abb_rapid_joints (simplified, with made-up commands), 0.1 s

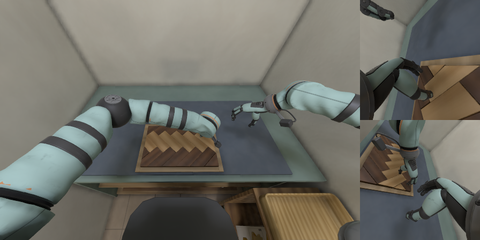R joints 54 88 -52 116 116 -54 -4, 444 -267 171, 0 0 -100, 57 82 0, 55, tips 13 5 105, 20 73 105, 5 73 105. L joints 88 12 -89 86 65 -79 86, 464 -128 65, 13 20 -97, -79 62 3, 51, tips 12 -7 104, 20 -71 105, 6 -72 105. Torso joints 268. Base. Head 0 45. Camera 126 -4 570, 63 0 -77, 0 -100 0
T_ROB_R: MoveAbsJ [54.1,88.2,-52.2,116.5,115.7,-54.1,-3.7], v10, fine, tool0;
T_ROB_R: g_MoveTo 55.1;
T_ROB_R: Set_thumb [13.0,5.0,104.7];
T_ROB_R: Set_index [19.7,72.7,105.4];
T_ROB_R: Set_middle [5.5,72.7,105.5];
T_ROB_L: MoveAbsJ [88.1,11.9,-88.9,85.7,64.7,-79.1,86.1], v10, fine, tool0;
T_ROB_L: g_MoveTo 51.3;
T_ROB_L: Set_thumb [12.4,-7.4,104.2];
T_ROB_L: Set_index [19.8,-71.2,105.2];
T_ROB_L: Set_middle [5.5,-71.5,104.9];
Set_torso [267.8];
Set_base [0.0,0.0,0.0];
Set_head [-0.1,44.9];

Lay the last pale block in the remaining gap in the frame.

T_ROB_R: MoveAbsJ [54.1,88.2,-52.2,116.6,115.6,-54.1,-3.6], v10, fine, tool0;
T_ROB_R: g_MoveTo 54.9;
T_ROB_R: Set_thumb [12.8,5.1,104.7];
T_ROB_R: Set_index [19.6,72.7,105.4];
T_ROB_R: Set_middle [5.4,72.3,105.5];
T_ROB_L: MoveAbsJ [86.8,23.7,-88.1,98.5,63.9,-77.4,84.7], v600, fine, tool0;
T_ROB_L: g_MoveTo 51.2;
T_ROB_L: Set_thumb [12.5,-8.3,104.1];
T_ROB_L: Set_index [19.7,-71.1,105.2];
T_ROB_L: Set_middle [5.1,-71.9,105.0];
Set_base [0.0,-0.1,0.0];
